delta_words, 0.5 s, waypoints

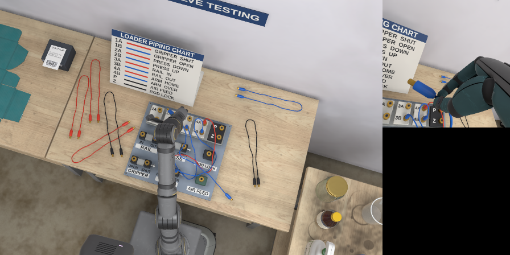R -32 1556 511, -19 97 17, 69 1 72, 0, tips 13 35 104, 13 47 105, 5 38 53. Base. Camera 1957, 2 96 29, 100 -2 0

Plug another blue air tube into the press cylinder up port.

R left 12 down 197 near 15 tipnear 16 cw 3 tipright 16t500508497i501492497m500500500 B500500500
